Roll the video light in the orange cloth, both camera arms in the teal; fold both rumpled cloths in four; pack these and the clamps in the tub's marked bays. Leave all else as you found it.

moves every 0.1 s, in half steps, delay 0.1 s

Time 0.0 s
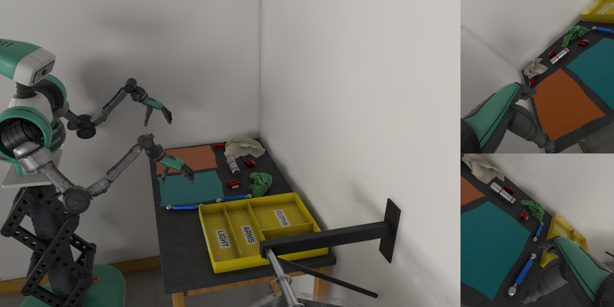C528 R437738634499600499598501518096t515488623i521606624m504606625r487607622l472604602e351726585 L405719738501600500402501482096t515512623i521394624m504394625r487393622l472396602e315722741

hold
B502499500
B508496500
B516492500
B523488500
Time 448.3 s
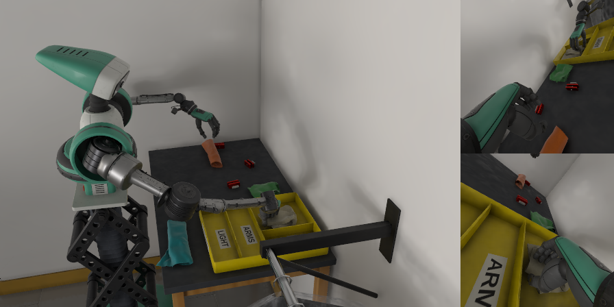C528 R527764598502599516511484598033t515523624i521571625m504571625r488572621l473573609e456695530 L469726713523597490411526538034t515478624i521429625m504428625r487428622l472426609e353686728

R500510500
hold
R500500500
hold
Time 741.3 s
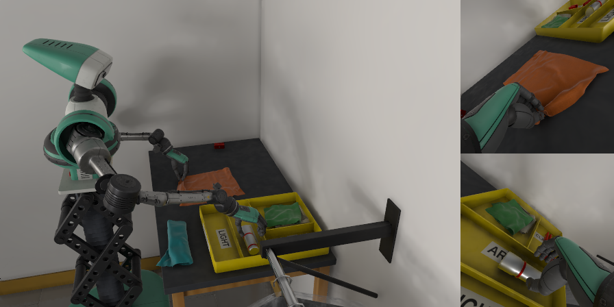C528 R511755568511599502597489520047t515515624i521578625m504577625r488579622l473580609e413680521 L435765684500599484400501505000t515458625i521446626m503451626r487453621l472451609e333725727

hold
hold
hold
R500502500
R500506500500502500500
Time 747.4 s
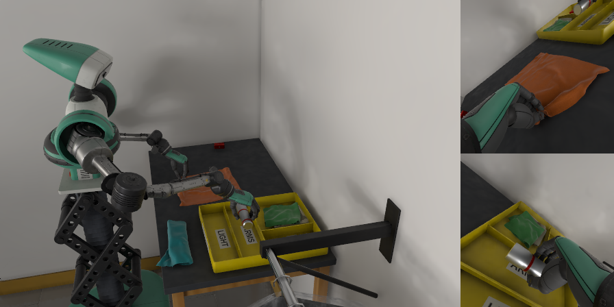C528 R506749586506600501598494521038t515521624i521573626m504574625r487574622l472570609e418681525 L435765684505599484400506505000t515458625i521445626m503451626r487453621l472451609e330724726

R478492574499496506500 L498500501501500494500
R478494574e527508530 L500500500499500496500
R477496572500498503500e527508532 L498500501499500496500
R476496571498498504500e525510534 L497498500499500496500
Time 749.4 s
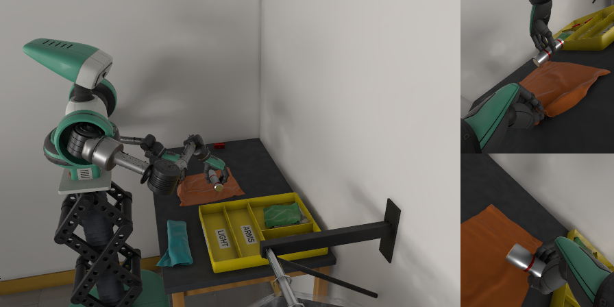C528 R476751656491600497595510530038t514521624i521573626m504574625r488574622l472571609e438693565 L435764684523596483403524505000t515458625i521445626m503451626r487453621l472451609e321722724

R461520562499498506500 L497498500499500496500
R464522555
R471526544500500503500e497510542 L500500500500500497500
R477530532
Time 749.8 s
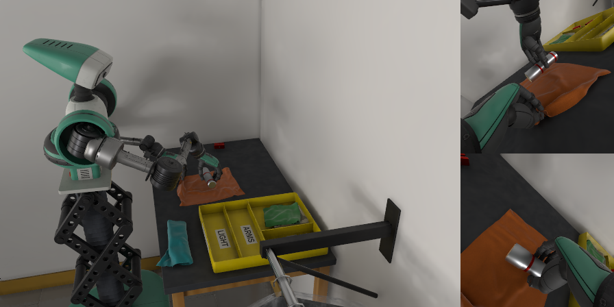C528 R468755668487599496594513531038t515521625i521573626m504574625r488574622l472571609e438696577 L435764684526595483404527504000t515458625i521445626m503451626r487453621l472451609e320721724

R486530521
R491528512 L499498498
R495518504
hold
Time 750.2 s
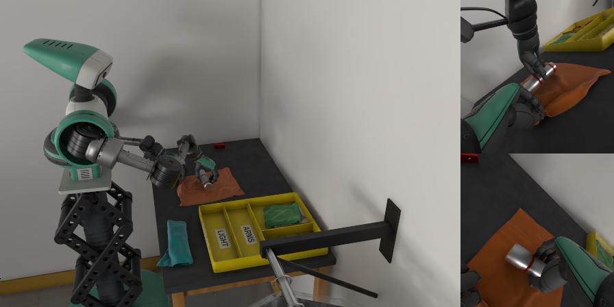C528 R465761673487599496594514531038t515521625i521573626m505574625r488574622l472571609e436699583 L435764684526595483404527505000t515458625i521445626m503451626r487453621l472451609e320721724

hold
R500496500
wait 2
L500498500
R500500500
R500504500
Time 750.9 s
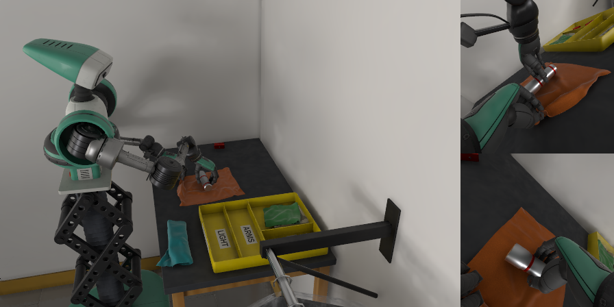C528 R464762673487599496594514531038t515521625i521573626m504574625r488574622l472571609e436699583 L435764684526595483404527505000t515458625i521445626m503451626r487453621l472451609e320721724

R500506500
R497504500
R497504500
Rt501520495m500494498r500498500
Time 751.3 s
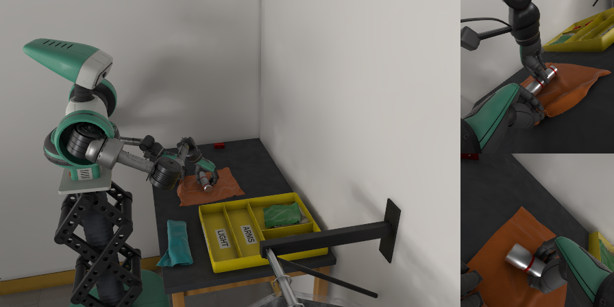C528 R464764673487599496594514531038t515521625i521573626m505574625r488574622l472571609e436700583 L435764684526595483404527505000t515458625i521445626m503451626r487453621l472451609e320721724

R500502500
R500498500
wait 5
R500500500t501512498i500493499m500496499
R500502500t500502500i500499500m500499500r500499500
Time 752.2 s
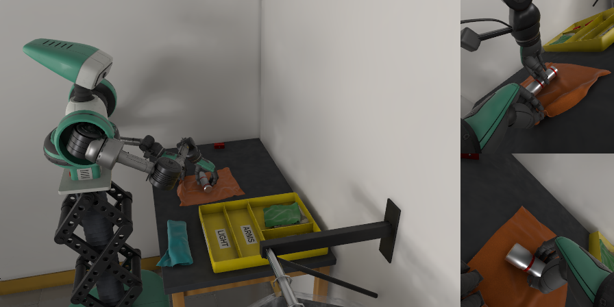C528 R464764673487599496594514531038t515521625i521573626m504574625r487574622l472571609e436700583 L435764684526595483404527505000t515458625i521445626m503451626r487453621l472451609e320721724

Rt500499500i500501500m500501500r500501500l500501500
Rt500499500i500502500m500502500r500502500l500502500
R500502500t500499500i500502500m500503500r500503500l500503500
Rt500498500i500503500m500503500r500504500l500503500
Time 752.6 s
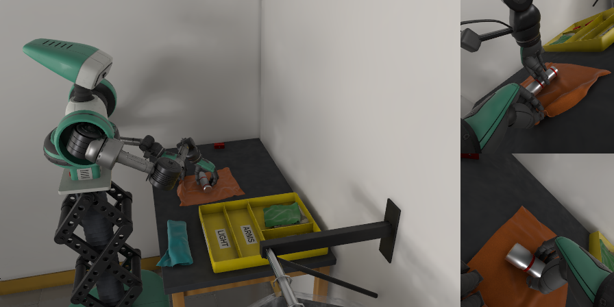C528 R464764673487599496594514531042t515518625i521575626m504575625r487575622l472572609e436700583 L435764684526595483404527505000t515458625i521445626m503451626r487453621l472451609e320721724

R500494500t500493499i500507500m500507500r500507500l500511500
R500486500t500493499i500505500m500505500r500505500
R502476499t500496500
R502472499
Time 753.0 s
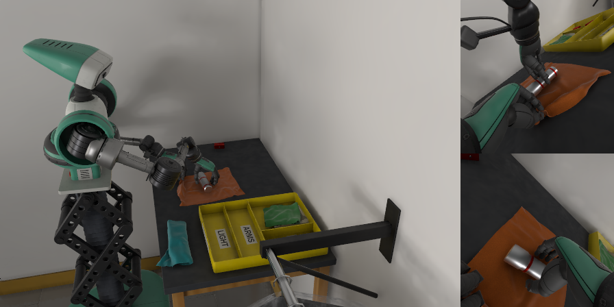C528 R464763673487599496594514531055t515512624i521581626m504581625r487582622l472582609e436700583 L435764684526595483404527505000t515458625i521445626m503451626r487453621l472451609e320721724

R502480499t500501500l500501500
hold
R500498500
hold
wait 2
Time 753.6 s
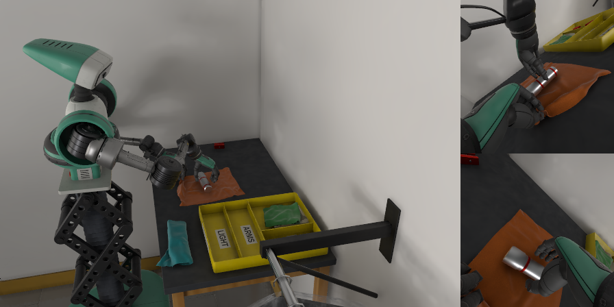C528 R464760673487599496594514531054t515512624i521581626m504582625r487582622l472584609e436699583 L435764684526595483404527505000t515458625i521445626m503451626r487453621l472451609e320721724

R498480494t500503500i500497500m500497500r500497500l500497500
R496462488502498499500t500505500i500495500m500495500r500495500l500495500
R489460476503498498500t500505500i500495500m500495500r500495500l500495500
R480474463505498496500t500504500i500494500m500495500r500494500l500495500
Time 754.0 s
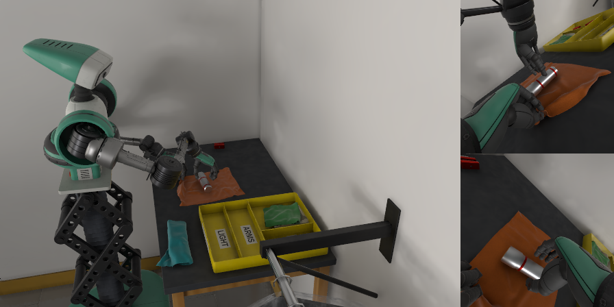C528 R464755672488599496594513532047t515515624i521577626m504578625r487578622l472580609e437697581 L435764684526595483404527505000t515458625i521445626m503451626r487453621l472451609e320721724

R470484447506500495500t500504500m500495500l500496500
R465490436508500494500t500504500l500497500e491498422
R458496431509498496500t500502500i500497500m500499500e486496415
R456498431509498496500t500508499i500495499m500498500
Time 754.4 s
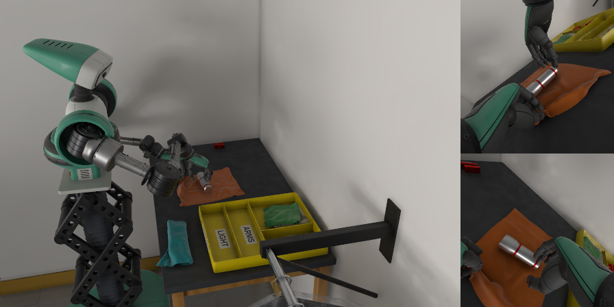C528 R459752663491600501594508532038t515520624i521573626m504573625r487574622l472576609e436697568 L435764684526595483404527505000t515458625i521445626m503451626r487453621l472451609e320721724

R453504438508500497500t500501500i500499500m500499500
R455510446505500496500i500502500
R457524452503500498500m500501500
R458536457503500498500
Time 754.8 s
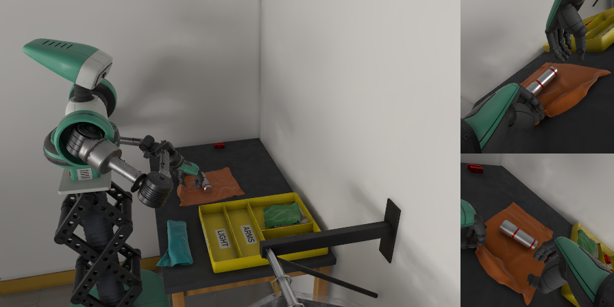C528 R449753649495600507594502533034t515522624i521571625m504572625r487573622l472575609e432697553 L435764684526595483404527505000t515458625i521445626m503451626r487453621l472451609e320721724

R465536466
R473528478502498499500
R486514491
R495506496500500500500
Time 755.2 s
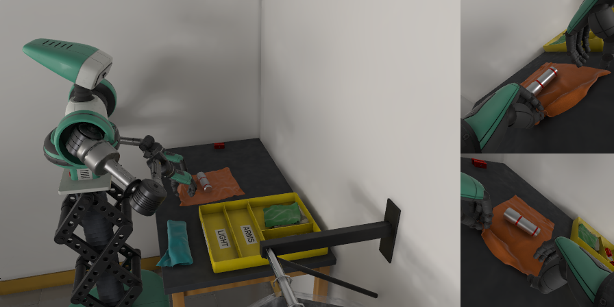C528 R443759643497600508594500534036t515522624i521572625m504573625r487573622l472575609e426700546 L435764684526595483404527505000t515458625i521445626m503451626r487453621l472451609e320721724

Re504494502
hold
hold
hold
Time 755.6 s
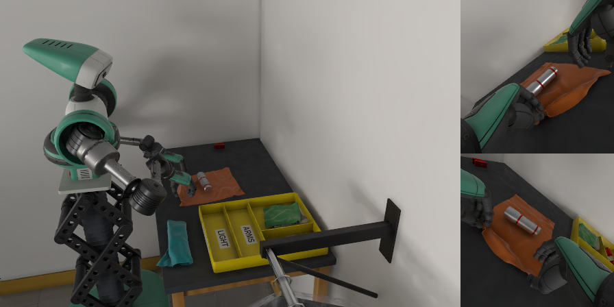C528 R442760643497600508594500534036t515522624i521572625m504573625r487573622l472575609e426699545 L435764684526595483404527505000t515458625i521445626m503451626r487453621l472451609e320721724

R506508505496500498500
R513518508492500496500
R516524508491502494500
R513524508491502494500
R511526504
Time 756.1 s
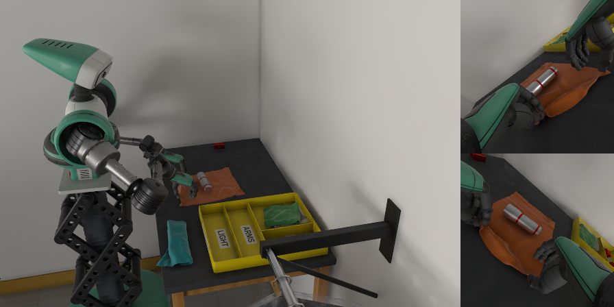C528 R445763644499600504594500533036t515522624i521572625m504573625r487573622l472575609e427701549 L435764684526595483404527505000t515458625i521445626m503451626r487453621l472451609e320721723

R507526502
R504516499
hold
R500500500
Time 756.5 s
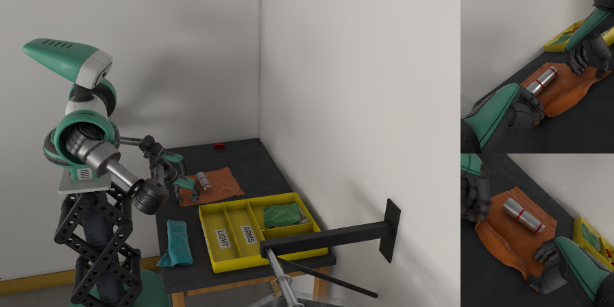C528 R446767645500600502594499533036t515522624i521572625m504573625r487573622l472575609e427703551 L435764684526595483404527505000t515458625i521445626m503451626r487453621l472451609e320721723

R500500500
hold
hold
R500502500
R500506500
R500508500
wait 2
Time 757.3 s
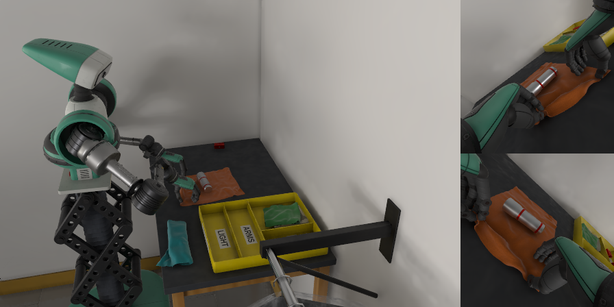C528 R446768645500600502594499533036t515521624i521572625m504572625r487573622l472575609e427703551 L435764684526595483404527505000t515458625i521445626m503451626r487453621l472451609e320721723

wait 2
R500506500t500505500i500495500m500496500r500494500l500495500
R503506500
R506506501i500495500m500496500r500494500l500495500
R506506501t500504500i500494500m500496500r500494500l500495500
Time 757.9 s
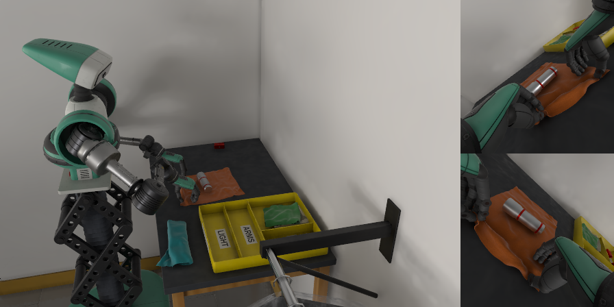C528 R447768645500600502594499533030t515524624i521568626m504569625r487568622l472571609e427703551 L435764684526595483404527505000t515458625i521445626m503451626r487453621l472451609e320721723

R506506501500500500500t500504500m500496500r500494500l500495500
R506506501t500504500i500494500m500496500r500494499l500495500
R506506501t500505500i500494500m500496501r500494499l500495500
R506506501t500505500i500494500m500496501r500494500l500495500
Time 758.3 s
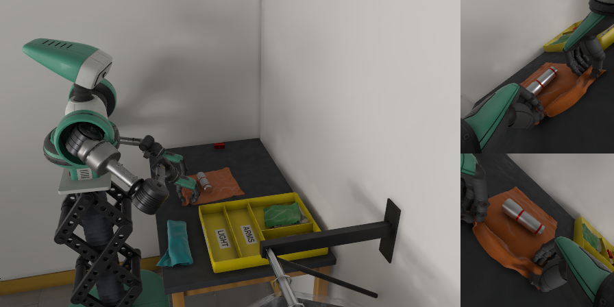C528 R448768645500600502594500533021t515526624i521562626m504564625r487561622l472565609e427703551 L435764684526595483404527505000t515458625i521445626m503451626r487453621l472451609e320721723

R506506501t500505500i500493500m500495500l500495500
R506506501t500505500i500493500m500495500r500495500l500495500
R506506501t500505500i500493499m500495500r500494500l500495500
R506506501t500505500i500492499m500495500r500494500l500495500
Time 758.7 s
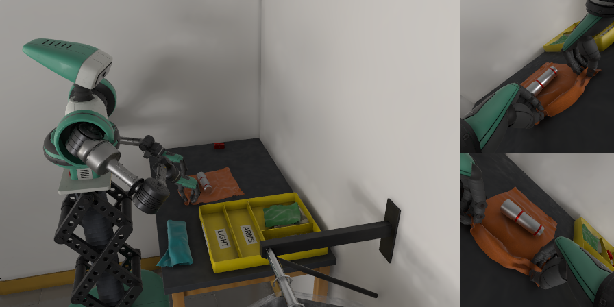C528 R449768646500600502594499533009t515532624i521555626m504558625r487554622l472558609e428703552 L435764684526595483404527505000t515458625i521445626m503451626r487453621l472451609e320721723

Rt500506500i500493499m500495500r500494500l501494500
R506506501t500506500m500495500l501494500
Rt500506500m500495500l500495500
Rt501502499m500495500
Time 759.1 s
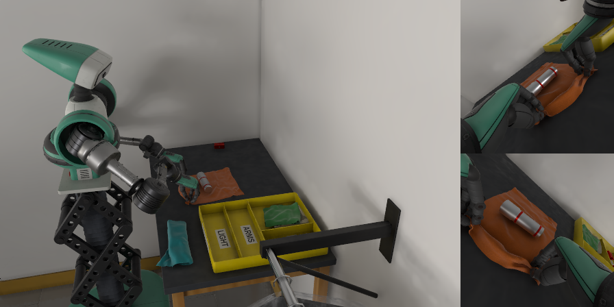C528 R450767646500600502594499533000t514535625i521549625m504551625r487548622l473551609e428703552 L435764684526595483404527505000t515458625i521445626m503451626r487453621l472451609e320721723

Rt501508498i500497499m500499499
Rt502517495i499492497m500497498
Rt503524491i499489495m500496497
Rt503525491i498488495
hold
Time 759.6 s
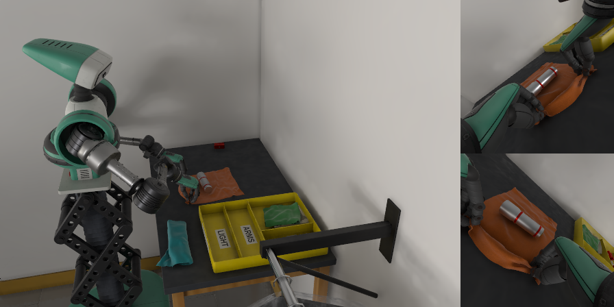C528 R450767646500600502594500533000t514537625i522549625m504549625r487547622l472549609e428703552 L435764684526595483404527505000t515458625i521445626m503451626r487453621l472451609e320721723

hold
hold
hold
R502500496501498502500 L503494500500500503500
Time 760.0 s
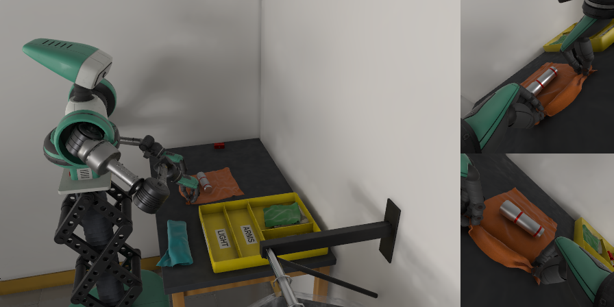C528 R450768646500600502594499533000t512539625i518549625m504549625r487547622l472549609e428703552 L435764684526595483404527505000t515458625i521445626m503451626r487453621l472451609e320721724

R505492496501496502500 L506490501500500507500
R506482498504492502500 L510484500500500510500
R508474501505492504500 L510482500500500510500
R508472501505492504500 L513480500500500510500
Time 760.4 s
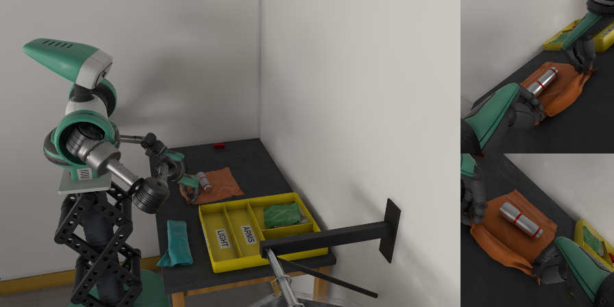C528 R451765646498600504593500536000t512539625i518549625m503550625r487547622l472549609e428701551 L436762684521596483403522505000t515458625i521445626m503451626r487453621l472451609e322722725

R510474500505494504500 L514480502501500512500
R511476502505496504500 L518480504501498512500
R515476504505498504500 L521480504500498513500
R518478504504500505500 L522480506500498513500
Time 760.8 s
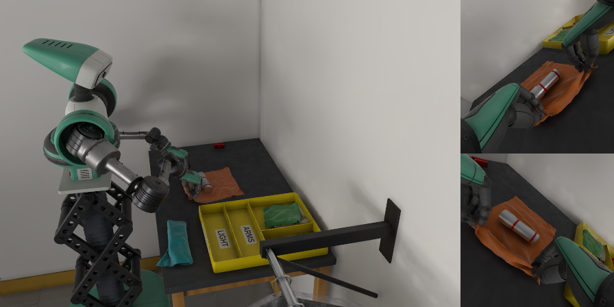C528 R453760646496600507592501540000t512539625i518549625m503550625r487547622l472549609e428698548 L438758684514598484401515504000t515458625i521445626m503451626r487453621l472451609e329723727

R521480504504500505500 L525480506500498513500
R522482506504500505500 L526484508501498512500
R524486505504500505500 L528486507500500510500
R524490505503500508500 L526488508501500512500
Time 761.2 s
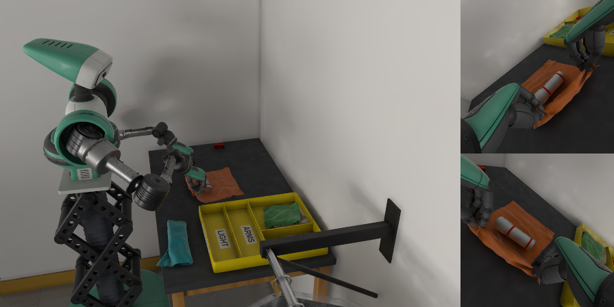C528 R457756647492599510592503540000t512539625i518549625m503550625r487547622l472549609e429696548 L443755686506599484400506503000t515458625i521446626m503451626r487453621l472451609e338725727

R525492506503500508500 L526490508500498513500
R526494508500500507500 L528492507500498513500
R529496508499500508500e514488515 L528494507500498513500
R529496508499500508500e515488516 L529494508500498513500
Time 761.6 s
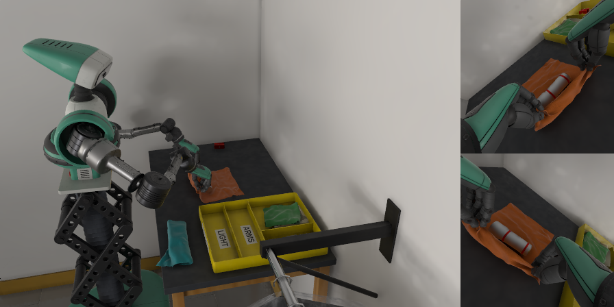C528 R462755649487599511591508540000t512539625i518549625m503550625r487547622l472549609e431695549 L448753687497599484400497502000t515458625i521446626m503451626r487453621l472451609e348726727

R529496508499500508500 L530494510501498514500
R529498508499500508500 L529496508501498514500
R530496507499500508500 L528498507500498513500
R529500508498500507500 L529500508500498513500
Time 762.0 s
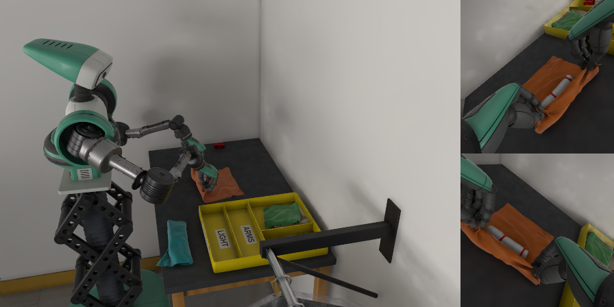C528 R467754650481598510591514540000t512539625i518550625m503550625r487547622l472549609e433693552 L454753689487598485401487501000t515458625i521445626m503451626r487453621l472451609e359726726

R527502510498500507500 L529502508500498513500
R526506508496500508500 L529504508499500516500
R526508508496500508500 L529506508499500516500
R526510508496500508500 L529506508501498514500
